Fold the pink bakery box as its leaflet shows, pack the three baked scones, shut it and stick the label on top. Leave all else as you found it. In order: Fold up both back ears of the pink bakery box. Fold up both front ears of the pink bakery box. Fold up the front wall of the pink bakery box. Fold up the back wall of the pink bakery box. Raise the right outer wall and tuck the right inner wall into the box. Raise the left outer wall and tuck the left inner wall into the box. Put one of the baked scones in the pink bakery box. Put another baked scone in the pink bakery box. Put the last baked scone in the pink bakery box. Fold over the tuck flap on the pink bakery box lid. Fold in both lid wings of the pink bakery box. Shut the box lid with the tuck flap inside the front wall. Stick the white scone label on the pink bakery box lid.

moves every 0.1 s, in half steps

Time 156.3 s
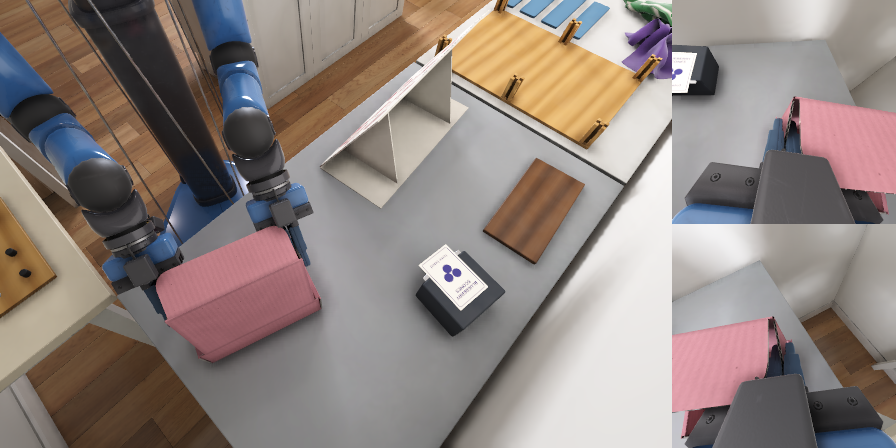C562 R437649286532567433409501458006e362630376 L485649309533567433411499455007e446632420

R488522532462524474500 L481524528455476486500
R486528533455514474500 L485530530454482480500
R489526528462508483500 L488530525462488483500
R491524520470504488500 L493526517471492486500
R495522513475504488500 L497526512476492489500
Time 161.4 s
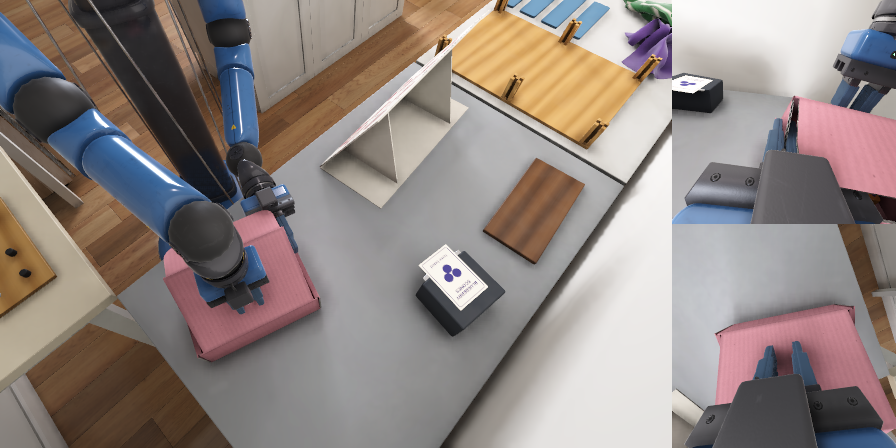C562 R462659295505599490410500456024e397601351 L479659319547506412412495453006e439634447

L503508502501500498500
L504508505500502496500
R496508502 L504510509501504491500
L497510517501506491500
L486506533500504493500
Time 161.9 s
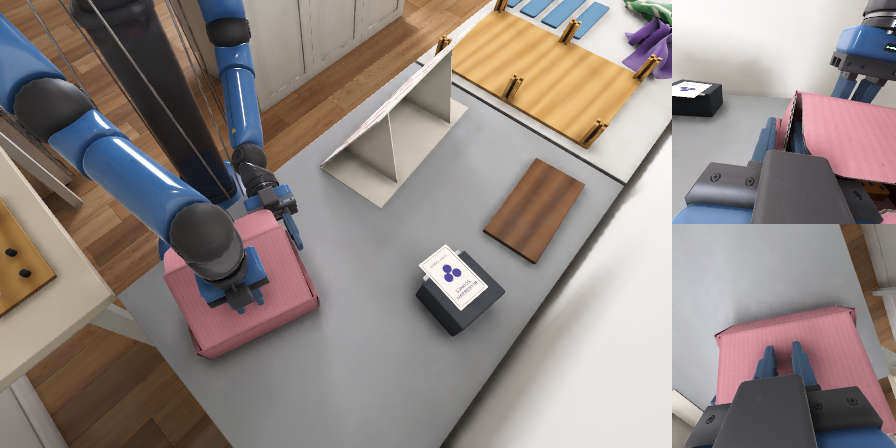C562 R462660296504599490410500456024e397601351 L479661321544502410410501456023e438634448

L476502551500502496500
L469496558500502500500
L463492560501504503500
L450486554504506505500
L442478545508510507500
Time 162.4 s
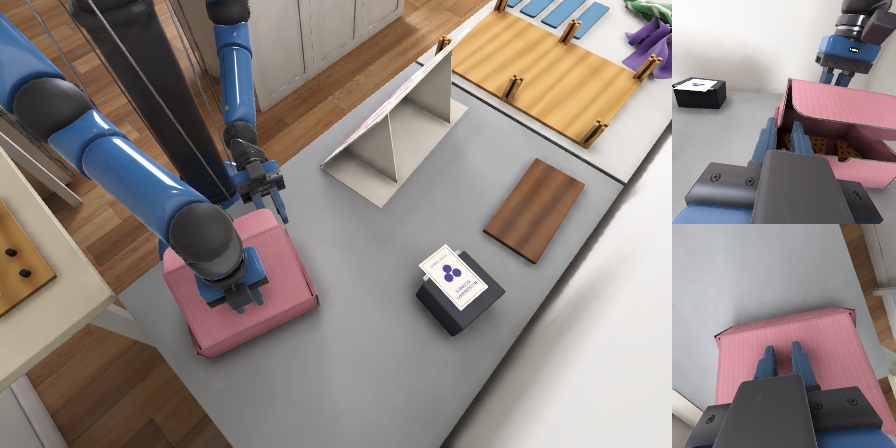C562 R462660296504599490410500456024e397601351 L470660337541504409409502459023e437630465

R500502500500498500500 L443470532510514506500
L446464517510514506500
L454458499509514505500
L464454486508514502500
L467456477504514500500
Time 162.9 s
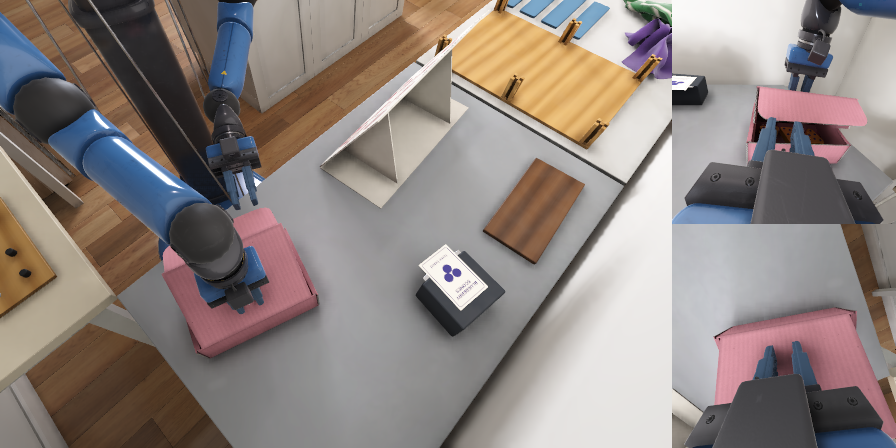C562 R462660296504599490411500455024e397601351 L456649340528514405404500471023e441627474

L464466466500512500500
L467482458496510500500
L471502454494504499500
R499502502 L481516457492500498500
L493522468492500498500
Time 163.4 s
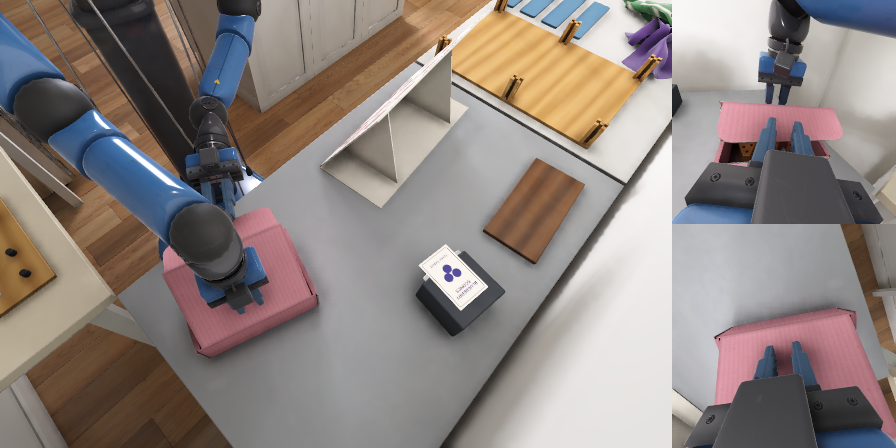C562 R462660296505599490411500455024e397601351 L448646329523510403403500477023e443630465

R498504503 L502526480492502498500
L506524485492502498500
L509520484494500499500
R499502502 L511514481493500500500
L512510479493500500500
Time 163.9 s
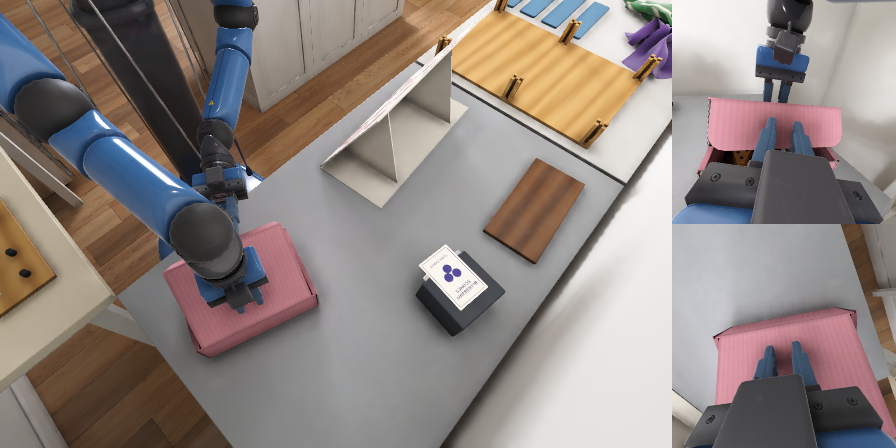C562 R462661296505599490410500455024e396602351 L450652324522503402402500478023e442632459

R498504503 L511508476494500499500
R498506503 L511506476
L511506481
R497510505 L508508486
R496512507 L504512493
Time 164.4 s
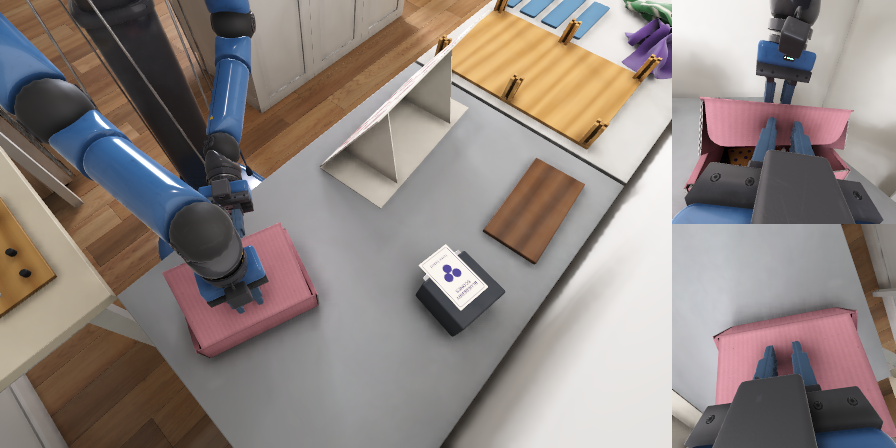C562 R462661296505599490410500456024e396602352 L452654319522500402402500478023e441633453

R495516509 L501516498
R495520509 L500516500
R495522509 L499514502
R495526509 L499510502
R494528510 L498506503
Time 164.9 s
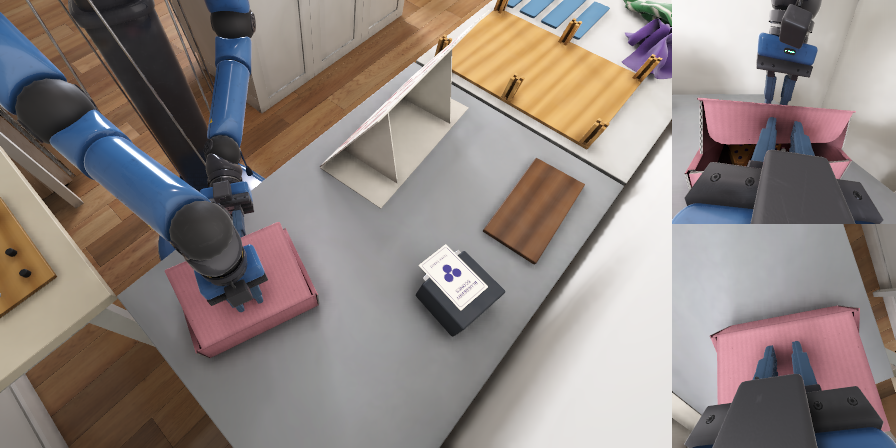C562 R461662297505599489410500456024e395603352 L451658321522500402402500478023e441633454

R494532510 L498502511502498501500
R494536510 L498498520503496502500
R495536509 L501492531506494501500
R497532505 L511488536509490501500
R499526502 L524488539510486503500
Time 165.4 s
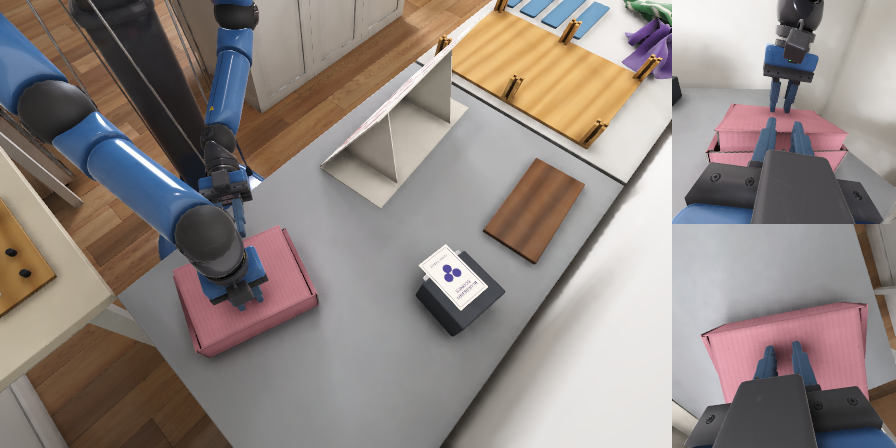C562 R460667299504599491410500455024e395604353 L451658328527505404404500473023e442632461

R500516500 L535490539511484504500
R500514500 L549490535511482504500
R500514500 L555490529510480503500
R501514498 L550492526508482502500
L534494517506488501500
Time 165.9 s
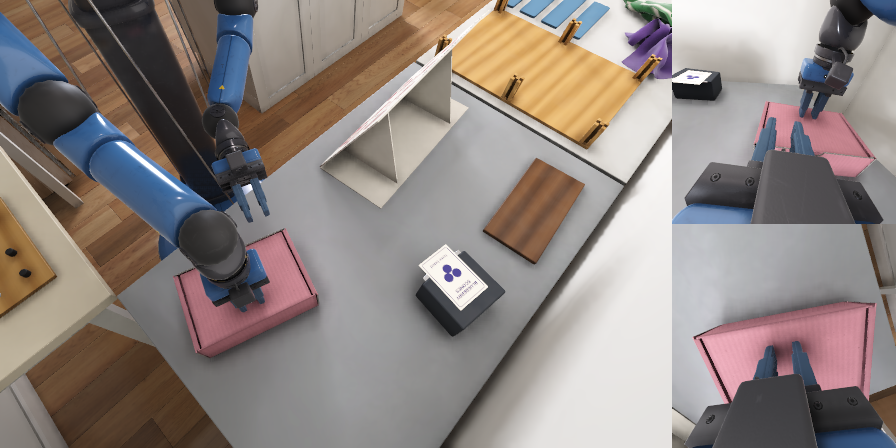C562 R460670299505599491411500455024e395604353 L463655337541515410409500459023e441629468

L517498507503494502500
hold
hold
hold
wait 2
L502502497
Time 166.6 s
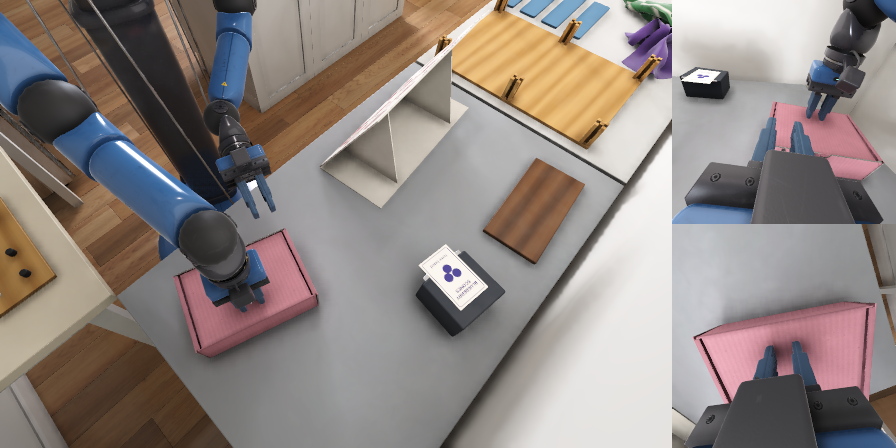C562 R460670299504599491411500455024e395604353 L466655339544517412411500455023e441629468

hold
hold
hold
R500496500500500500476 L526496492504494484507
R498480499 L553492484511490469500
R491464492500500496500 L570490478517488459500
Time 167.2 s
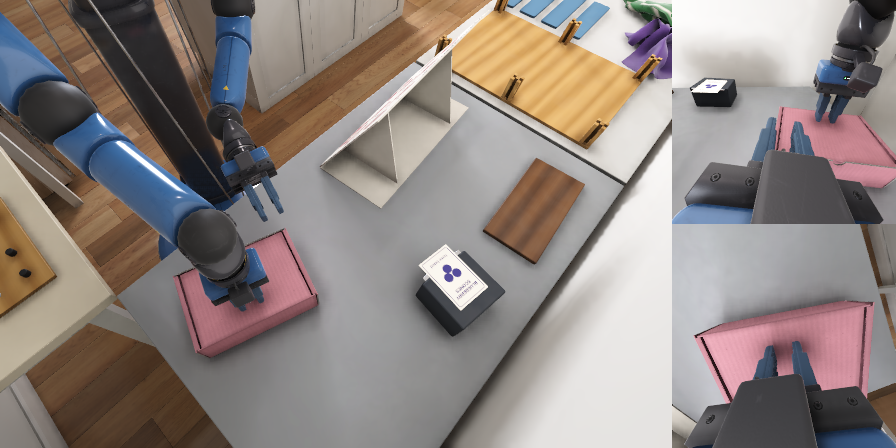C562 R460668299504599491410500455024e395605353 L472654336549515414413512452023e439630465

R474456490502500492500 L581488475519486451500
R447456488508500486500 L582488473523486448500
R428460481512500479500 L582490473526486450500
R427468479512500479500 L583494472528484451500
R441474482509500484500 L585496473531484453500
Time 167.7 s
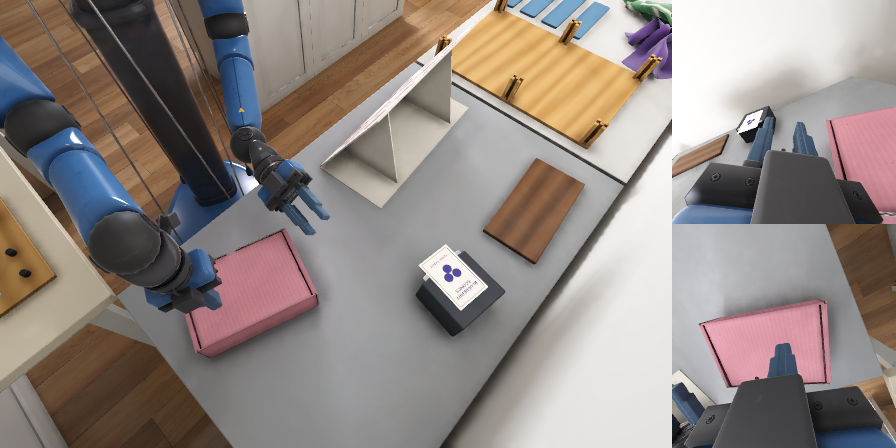C562 R446657295519598498412516456000e381614353 L494652329565505424437560451030e437634450

R467486490505500491500 L586498478535484455500
L589502482537484456500
L592504488537484459500
L595504492539484460500
L596506497540484463500
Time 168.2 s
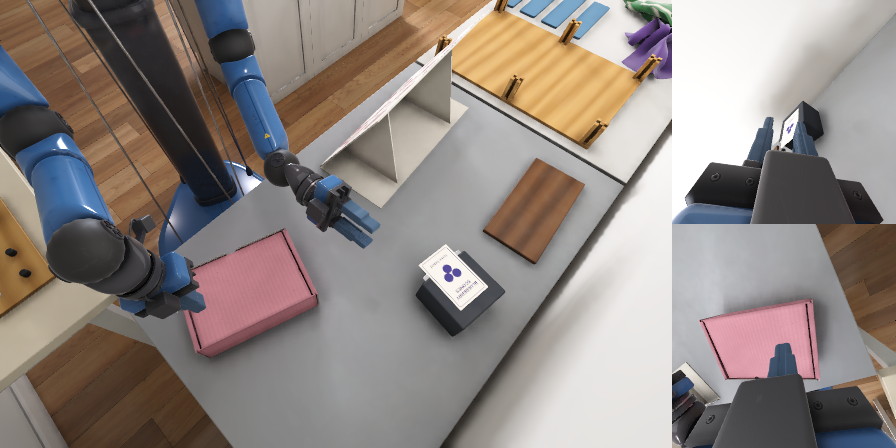C562 R442655294523597500412520456000e377616353 L520652324576500435476593472030e443634433

L593508503542484467500
L583508508538486474500
L567506511530488480500
L540504507516492488500
L512502503505498496500
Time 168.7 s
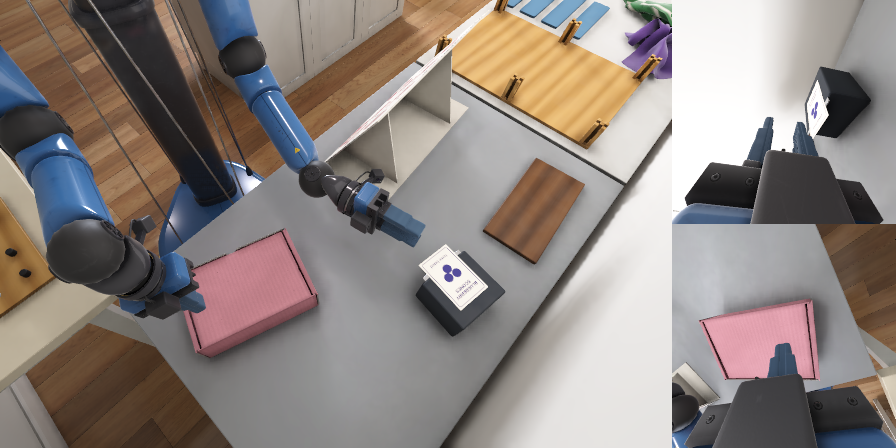C562 R442655294523597500412520456000e377616353 L540654325583500445500600500030e450633423

hold
hold
hold
hold
L499500502
hold
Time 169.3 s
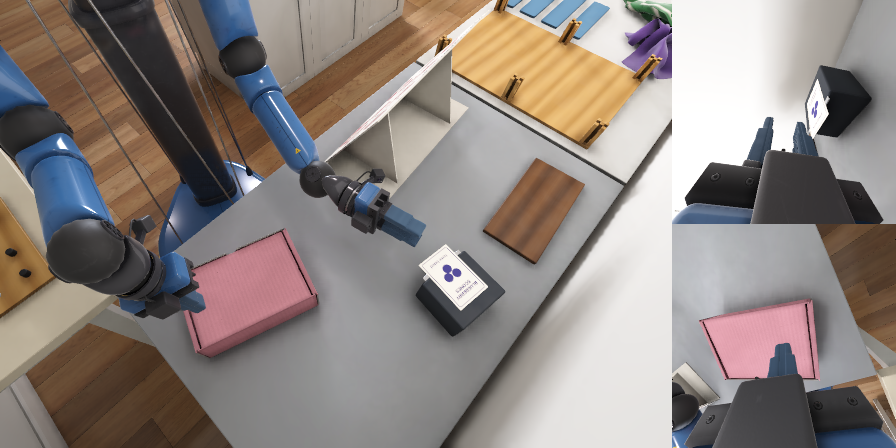C562 R442655294523597500412520456000e377616353 L540654325583500444500600500030e450633423

L499498502
hold
hold
hold
L502518501500498500487
L503536502
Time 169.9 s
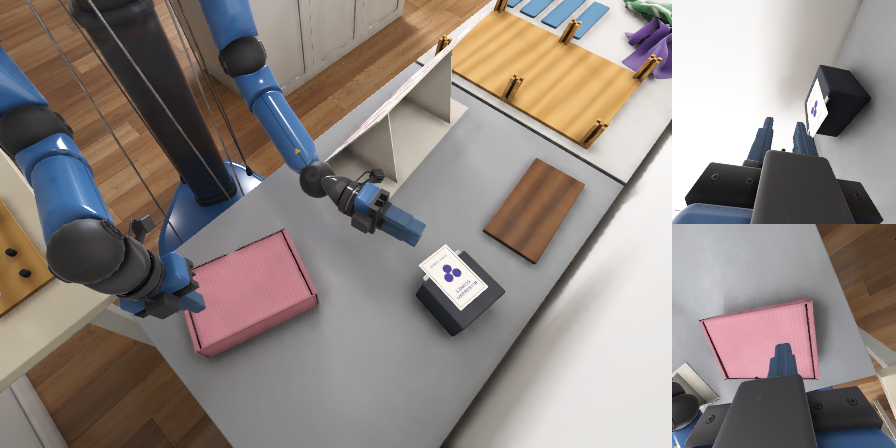C562 R442655294523597500412520456000e377616353 L540655325583499445500600500030e450633423

L506548501500498500500
L512556500500496500500
L520552493
L527540485
L529524482
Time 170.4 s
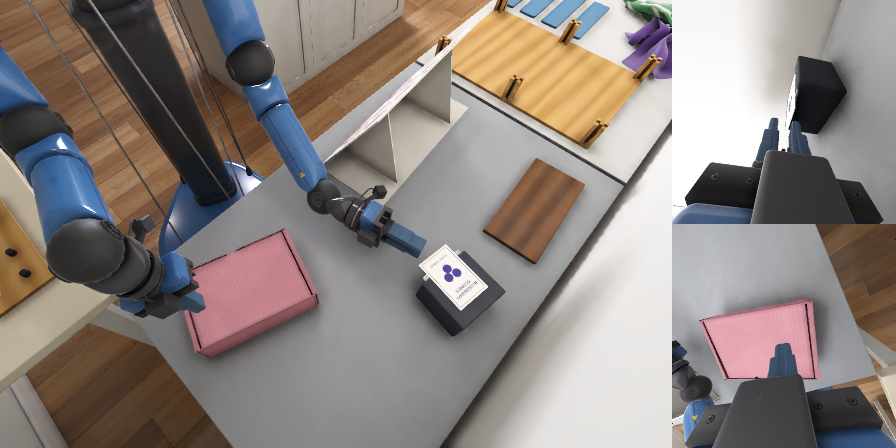C562 R442655294523597500412520456000e377616353 L544669324585499447501600500017e456630413

L529512482
L527504485
L520500489
L510500494
hold
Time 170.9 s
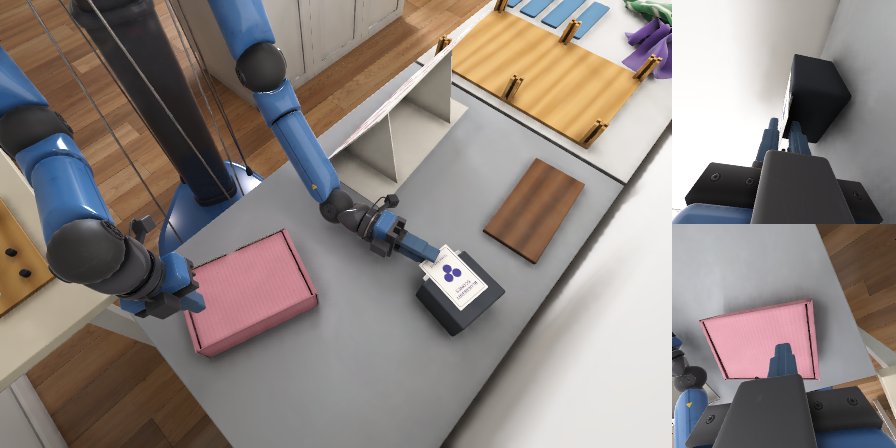C562 R442655294523597500412520456000e377616353 L550670320585499447501600500017e463626406

hold
hold
L500498500502500501483
hold
hold
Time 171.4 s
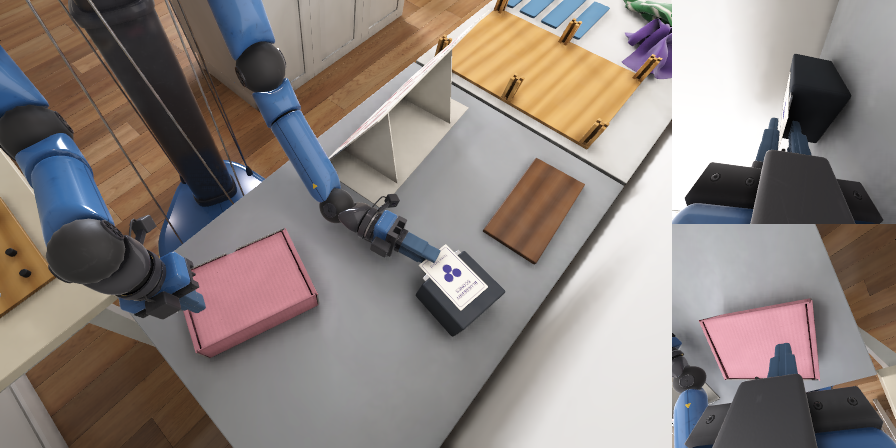C562 R442655294523597500412520456000e377616353 L550670320585500447500600501017e463626406

hold
hold
hold
hold
hold
hold
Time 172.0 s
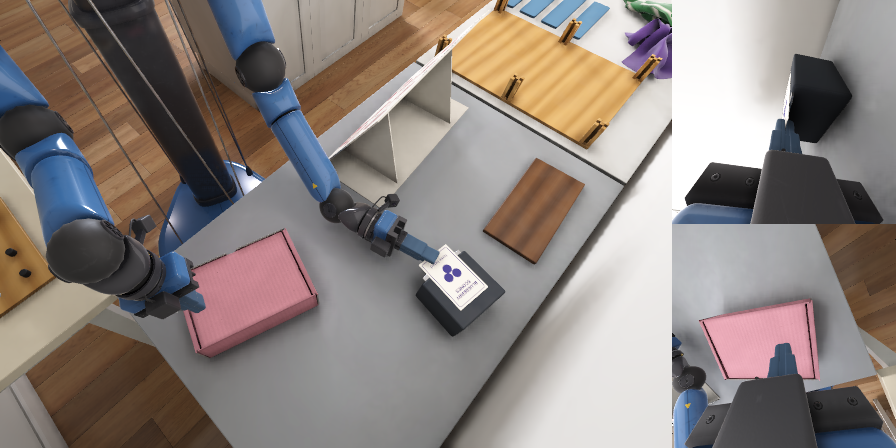C562 R442655294523597500412520456000e377616353 L550670320585500447500600500000e463626406

L500502500500500500500
hold
hold
L500488500
L500474500
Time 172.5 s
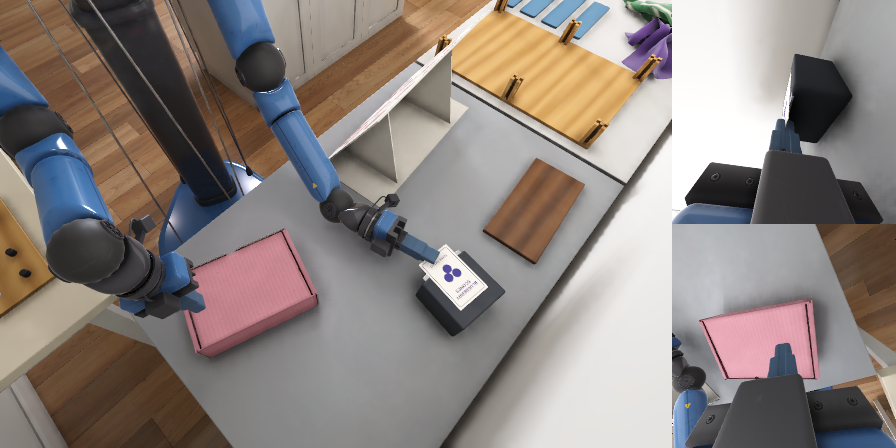C562 R442655294523597500412520456000e377616353 L550670320585500447500600500000e462626407

L498456499
L495446501
L482442499498500499500
L464444495497502498500
L431456492494502494500
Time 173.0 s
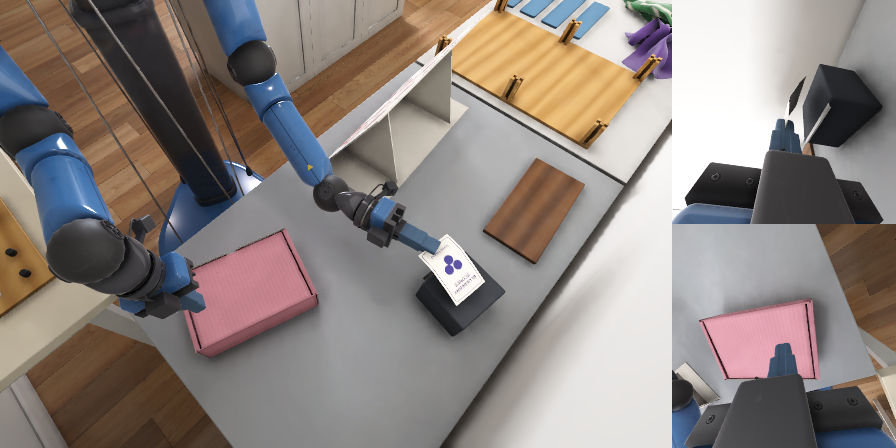C562 R442655294523597500412520456000e377616353 L546656320584499446500600499000e455630415

L402470490492502493500
L386478490491504495500
L382482492493504496500
L382486497495506497500
L382490497496506500500
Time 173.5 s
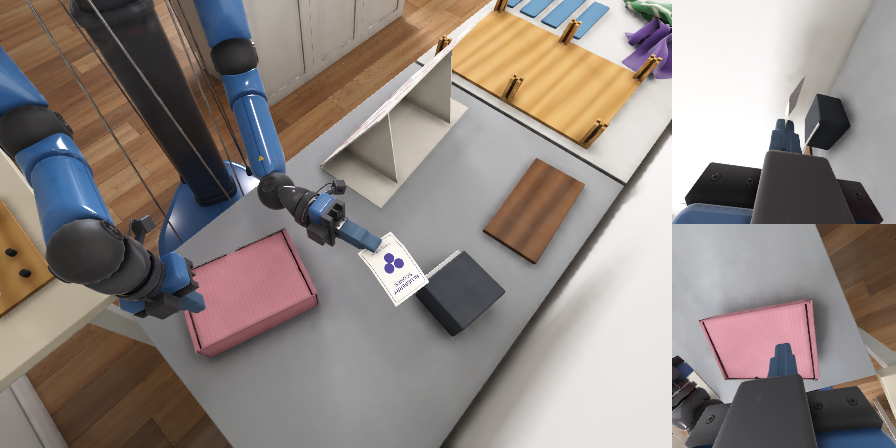C562 R441655294523597500412520456000e377616353 L516650318582493443504600493000e444633425

L382494497497506501500
L383498500499508502500
L381502499502510504500
L382506497505510503500
L382510497505510503500
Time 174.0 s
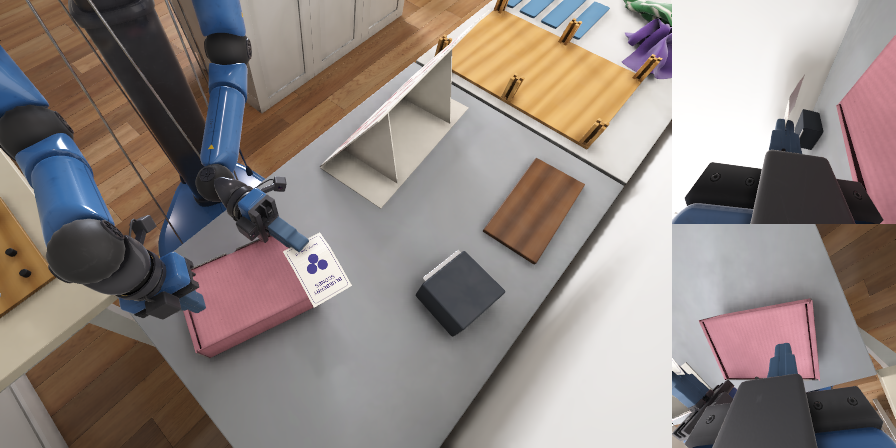C562 R442655294523597500412520456000e377616353 L483650318578496437500600494000e440634432

L383514495507510504500
L383520491511508504500
L387522488514506504500
L401522487512506503500
L422518487511504502500
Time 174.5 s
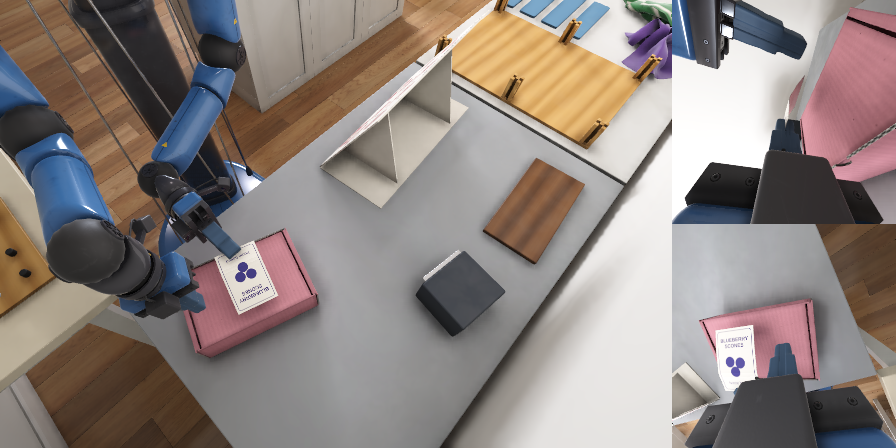C562 R442655294523597500412520456000e377616353 L452655316573506432497600504000e437634429

L458510492506502501500
L488504497
hold
hold
hold
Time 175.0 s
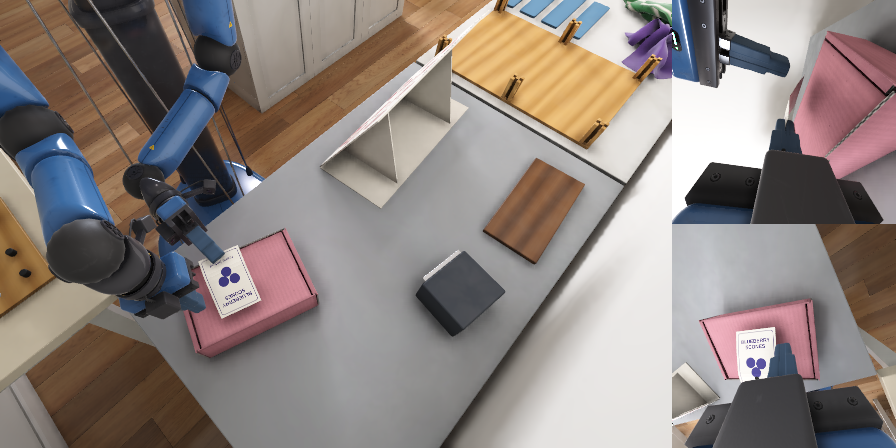C562 R442655294523597500412520456000e377616353 L447657315572508432496600507000e435634426

hold
R512504503500500504500 L498504499503500499500
R527510506500500512500 L498508499
R536514509500500516500 L500512500502500501500
R541516510500500521500 L501516498503500502500
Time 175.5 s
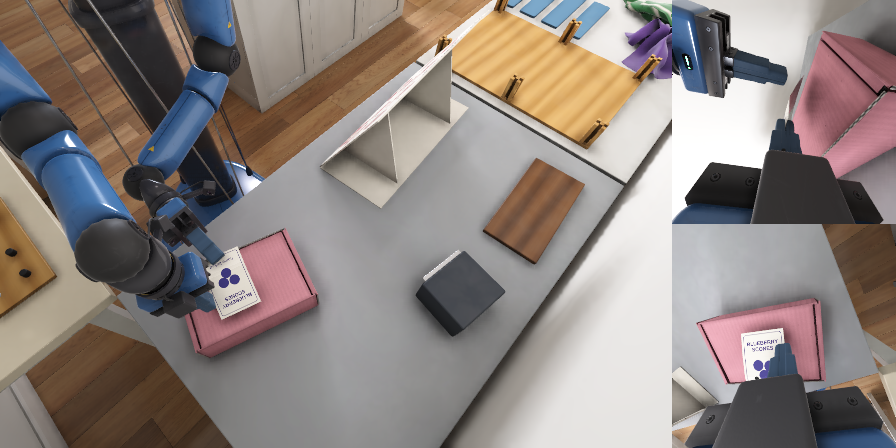C562 R446658295515599500411514456000e383612352 L446658315572509432496600509000e435634426

R544518512500500521500 L501518498503502502500
R540518511499500518500 L498516499503502502500
R527522509499500513500 L497516501503500502500
R516528504500500507500 L497516501503500502500
R506530501 L498514499
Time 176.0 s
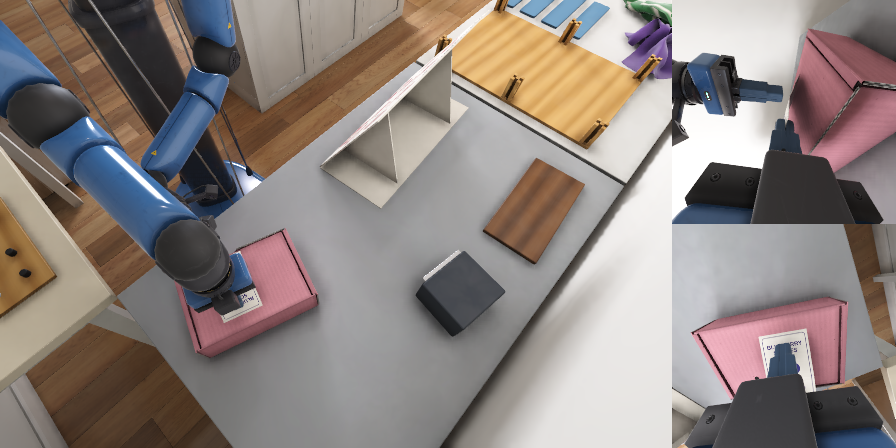C562 R455663297501600500410501456000e395602349 L446663315572512431495599512000e435633425

R500528500 L498510499502500501500
R500526500 L498506499
R500522500 L500502500
R500518500
R500514500
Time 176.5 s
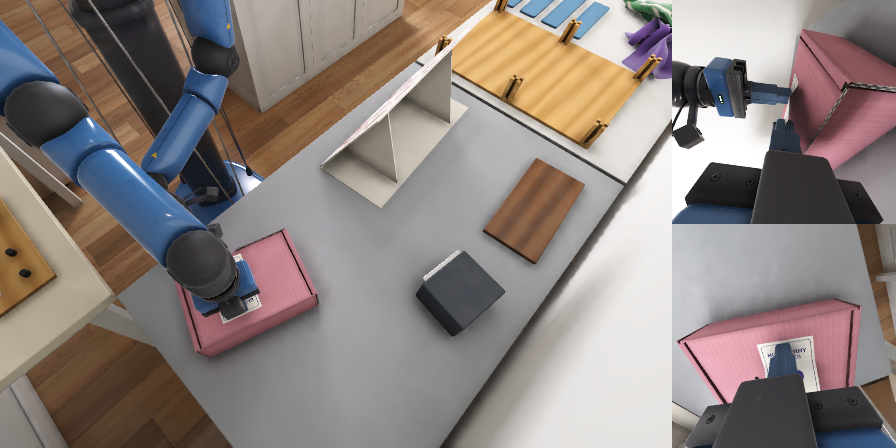C562 R456670297500600500410500456000e395600348 L446665314572514431494599513000e435633424

hold
hold
L499498502500500500514
R499514502 L499496502
hold
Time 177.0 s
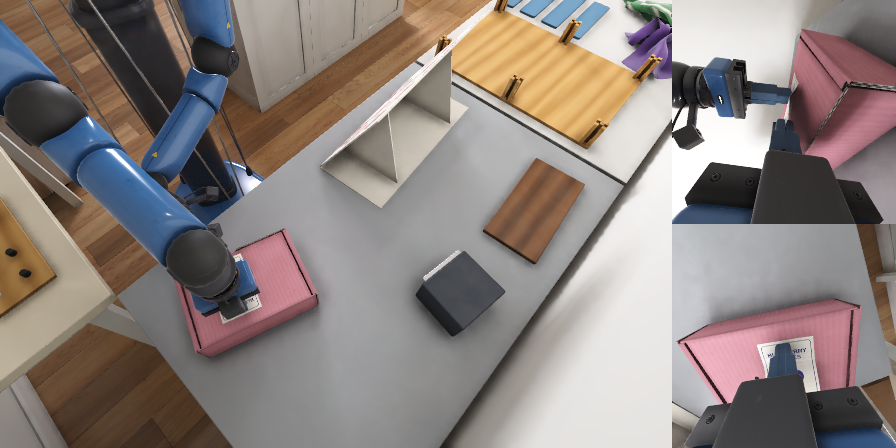C562 R456670297501600500410500457000e395600348 L446665314571514431494599514000e435633425

L498494503
L496494507
L494494515500504500500
L487494527500506500500
R499512502 L482494536500508500500
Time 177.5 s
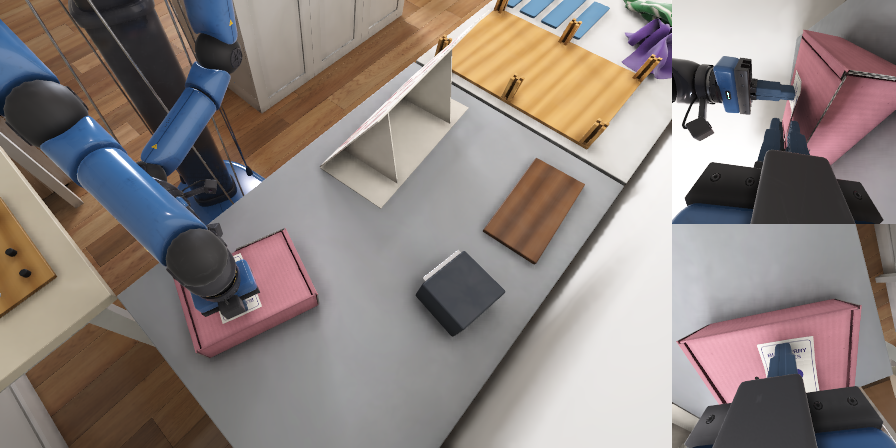C562 R456670297501600499410500457000e395600349 L444663319570514430494599513014e436634429

R499508502 L484490539500510500500
R498500503 L489490540500510500500
R494492510 L500490537500510500500
R492486518500500500500 L505488535500510500500
R486490529498500499500 L507488532498508499500
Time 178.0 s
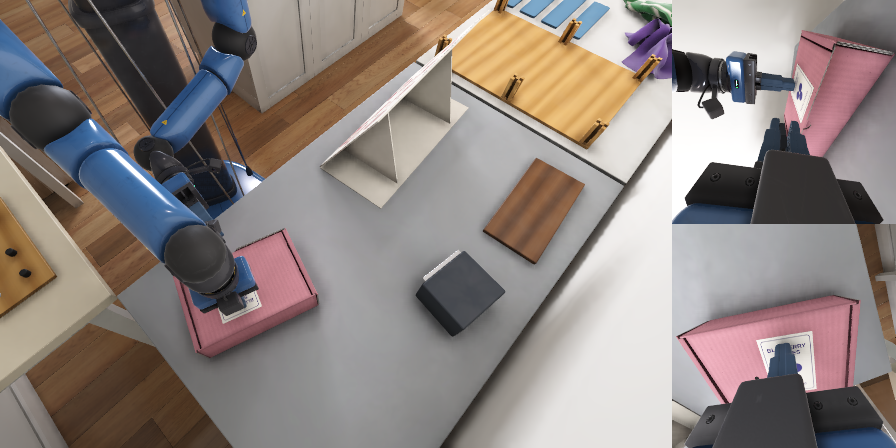C562 R455669299501600500410500457000e394604351 L442660329563514423495599514014e443634443

R481500537497500498500 L506492526498508499500
R485510530 L504496514
R491516516 L501498503
R498518503
R500514500
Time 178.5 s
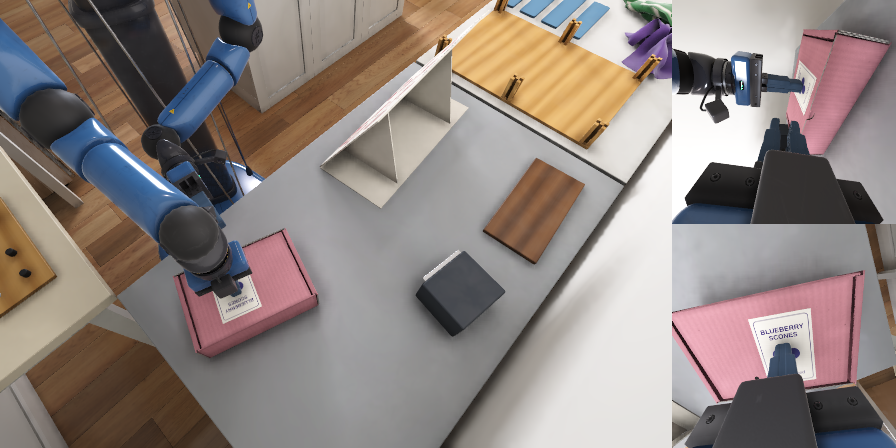C562 R452670305502600498410501457000e389611356 L443659333560513421496599514014e446634447

R499508502
R498502503
R495492509
R490484517500500500500
R486486529497500498500
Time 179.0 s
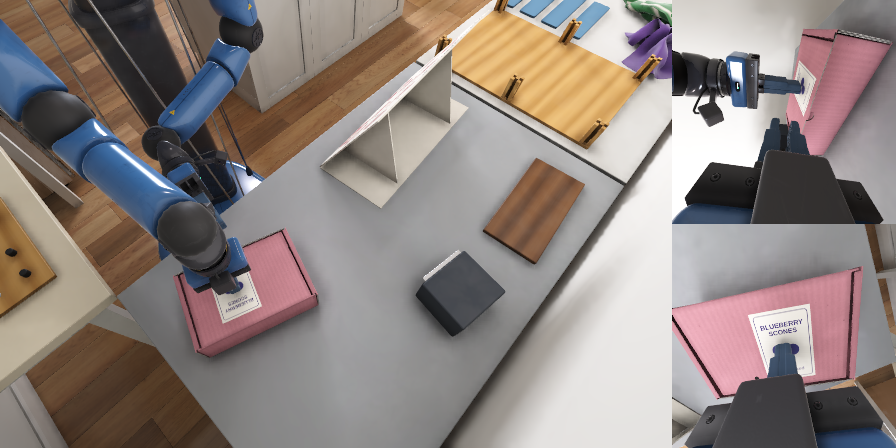C562 R451669307502600498410501457000e387613358 L443659332560514421496599514014e446634447

R481498537
R485508530497500501500
R493516517
R497518505
R499516502
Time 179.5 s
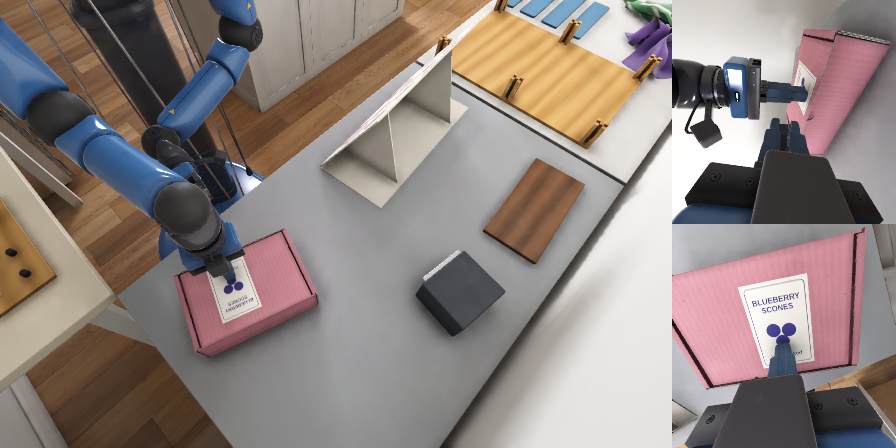C562 R448671313502600496410500457000e383618364 L443659333560513421496599514014e446634447

hold
hold
R500512500500500500500
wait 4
L504500498
hold
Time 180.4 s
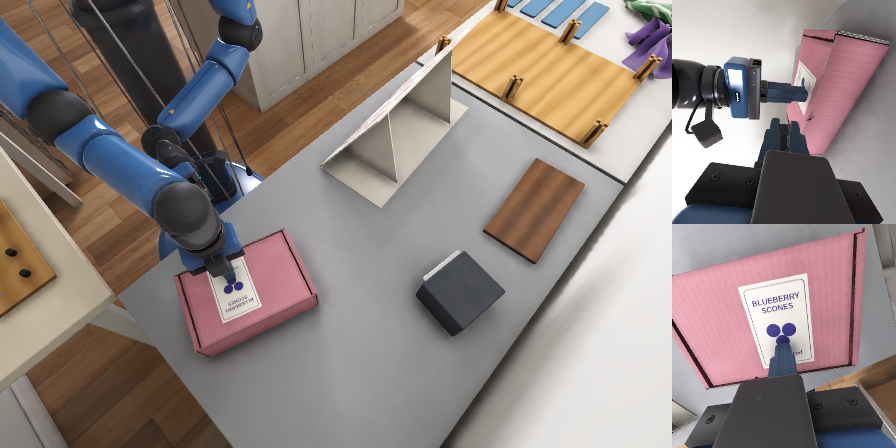C562 R448671313502600495410500457000e383618364 L443659333560513421496599514014e446634447

hold
hold
R492482498499500497540 L504498500500500500536
R480450491497500494540 L506496501
R454430476491500483540 L507492504
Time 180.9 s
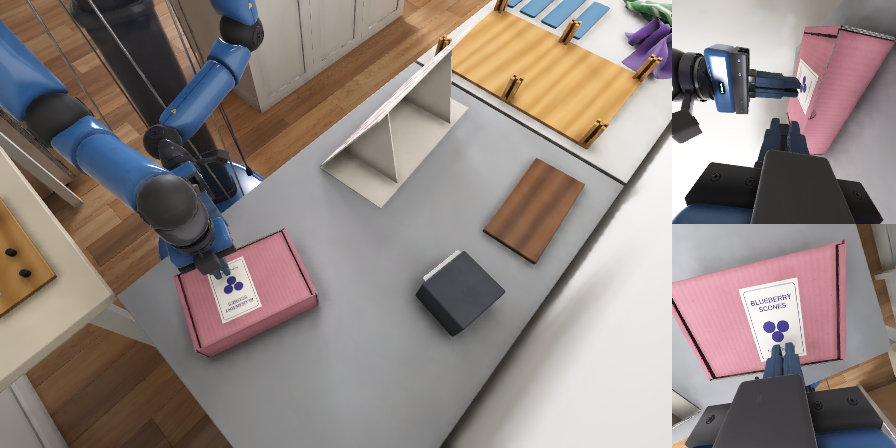C562 R445663312506600493410503456013e381620364 L444658333560513421496599514014e446634448

R428430468488502477540 L506488506
R421440469487502474540 L506488506
R435454472490502478535 L507488504
R464476482493500489500 L507490504
R491494492 L510494503
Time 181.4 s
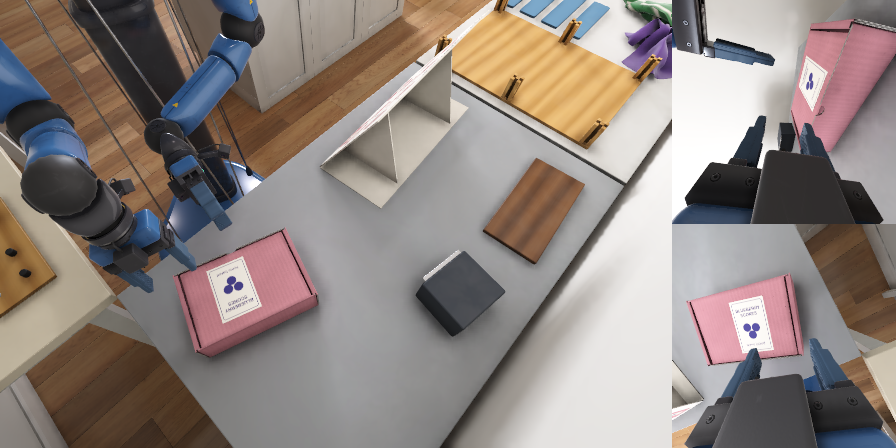C562 R429651305523596484411514456070e366627368 L446655334560513421496599514050e447633450

hold
R502500501
hold
hold
hold
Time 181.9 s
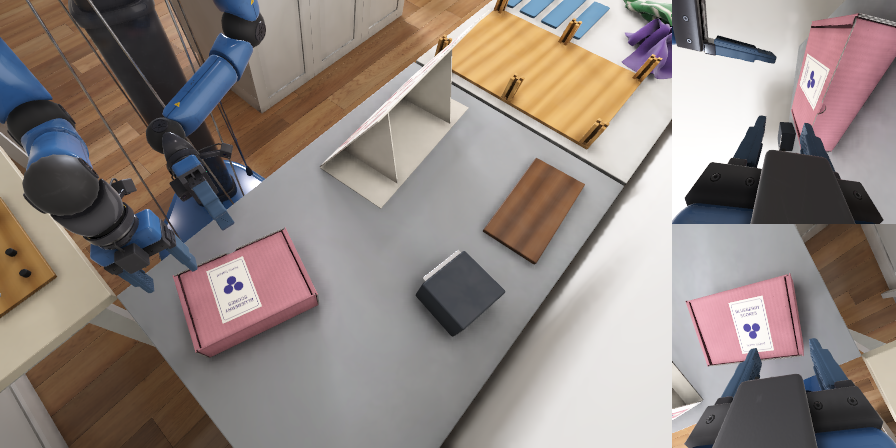C562 R429652305523596484411514456070e366627368 L447655334560513421496599514050e447633451

hold
R501500498 L499500502
R501502498
hold
R500500500
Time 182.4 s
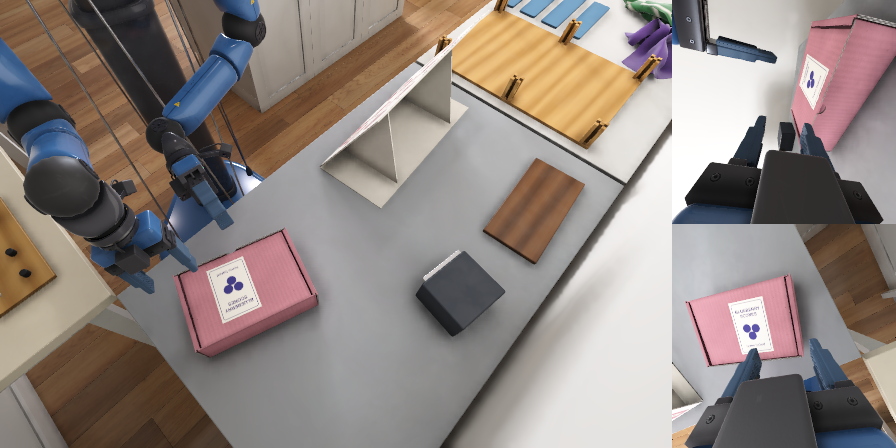C562 R429652305523596484411514456070e366627368 L446655334560513421496599514050e447633451

hold
hold
hold
hold
hold
